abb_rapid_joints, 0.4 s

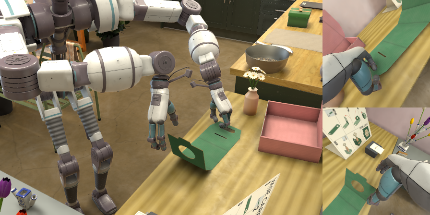R joints 113 14 -93 94 -113 100 -37, 732 102 202, 4 27 -96, 48 -85 -22, 101, tips 22 -2 153, 30 118 155, 6 119 154. L joints 37 80 -37 112 48 -43 40, 602 488 12, -4 1 -100, -100 3 4, 9, tips 25 -36 133, 28 -76 136, 9 -56 78. Torso joints 474. Base. Camera 1530 -465 918, -70 48 -53, 57 82 -2
T_ROB_R: MoveAbsJ [112.6,14.4,-93.4,93.8,-113.2,100.0,-37.2], vmax, fine, tool0;
T_ROB_R: g_MoveTo 100.7;
T_ROB_R: Set_thumb [21.6,-2.4,153.4];
T_ROB_R: Set_index [29.6,118.4,154.8];
T_ROB_R: Set_middle [5.8,118.9,154.3];
T_ROB_L: MoveAbsJ [36.8,80.3,-37.0,111.5,48.4,-43.0,39.9], vmax, fine, tool0;
T_ROB_L: g_MoveTo 9.3;
T_ROB_L: Set_thumb [24.6,-36.2,133.4];
T_ROB_L: Set_index [27.8,-75.9,136.4];
T_ROB_L: Set_middle [8.6,-55.9,78.1];
Set_torso [473.7];
Set_base [0.0,0.0,0.0];

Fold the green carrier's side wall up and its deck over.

T_ROB_R: MoveAbsJ [112.0,18.0,-94.1,94.5,-114.3,98.0,-39.5], vmax, fine, tool0;
T_ROB_R: g_MoveTo 106.0;
T_ROB_R: Set_thumb [21.6,-5.4,153.4];
T_ROB_R: Set_index [29.6,121.4,154.8];
T_ROB_R: Set_middle [5.8,120.9,154.3];
T_ROB_L: MoveAbsJ [36.1,80.3,-36.9,111.8,46.3,-42.0,41.4], vmax, fine, tool0;
T_ROB_L: g_MoveTo 0.0;
T_ROB_L: Set_thumb [26.7,-51.7,125.9];
T_ROB_L: Set_index [29.4,-61.8,129.2];
T_ROB_L: Set_middle [8.6,-56.0,78.0];
Set_base [0.1,0.1,0.0];
